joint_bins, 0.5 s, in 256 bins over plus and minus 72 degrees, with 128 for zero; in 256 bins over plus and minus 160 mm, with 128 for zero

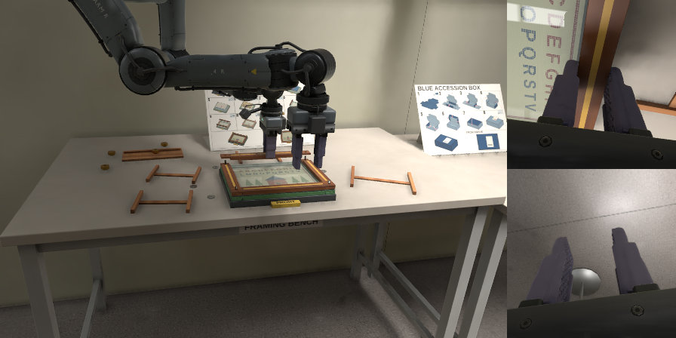R joints 25 -5 -21 73 33 -99 48, 549 -120 178, 0 0 -100, 86 50 0, 40. L joints -7 1 -14 96 30 -89 14, 375 199 74, 0 0 -100, -50 86 0, 27. Torso joints 638. Base. Camera 680 -946 485, -28 89 -37, 95 31 3

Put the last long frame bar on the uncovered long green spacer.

128 128 128 128 128 128 128 109 128 125 131 122 126 133 127 0 128 128 128 128
